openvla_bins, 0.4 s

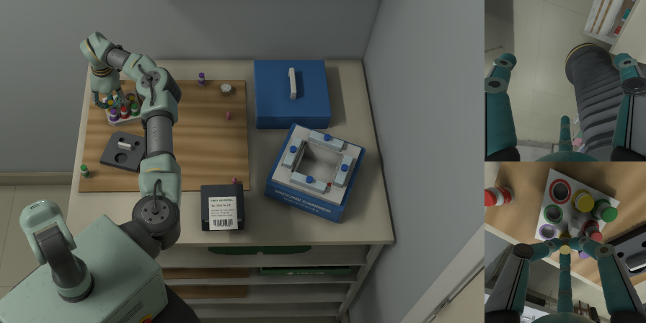R -406 -183 1837, -4 53 84, 17 84 -52, 13, tips 0 -14 146, 13 7 147, -12 7 146. L -670 126 1405, -4 54 84, 67 -61 42, 142, tips 0 82 147, 71 -41 147, -71 -41 147. Base. Camera 2362, 4 -54 -84

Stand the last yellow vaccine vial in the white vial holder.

128 129 128 128 128 128 1 128 128 128 128 128 128 128 128 128 128 128 128 128 128 128 255 128 128 128 128 128 128 128 128 128 128 128 128
